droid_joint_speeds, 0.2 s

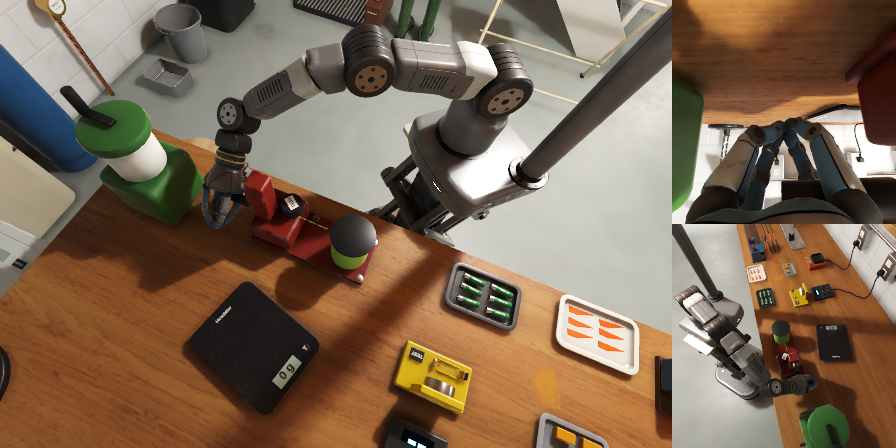R joints 16 71 51 63 51 -146, 635 -10 64, 52 57 -64, -20 80 56, 0, tips 0 -6 125, 9 0 125, 0 7 125, -8 0 126. Torso joints 302. Camera 537 362 721, -20 -38 -90, -93 37 5

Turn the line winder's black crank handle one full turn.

[-0.15, 0.13, -0.52, -0.25, 0.07, 0.51, 1.00, 0.000, 0.013, -0.008, -0.002, 0.000, -0.012, 0.000, -0.018, -0.010, 0.023, 0.000, -0.013, 0.000]
